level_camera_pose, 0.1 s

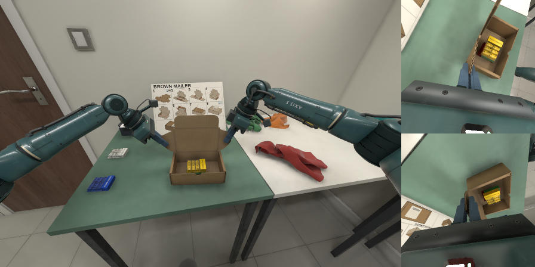R 105 298 446, -37 93 7, -18 0 -98, 7. L -140 305 426, 57 80 19, 31 1 -95, 2. Base. Camera 423, 0 52 85, 100 0 0
R526575361463593507482500402007 L465576357557580519531501405002 B500500500

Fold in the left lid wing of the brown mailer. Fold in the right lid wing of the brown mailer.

R525575359466593517455500411008 L466576354550580533555500417000
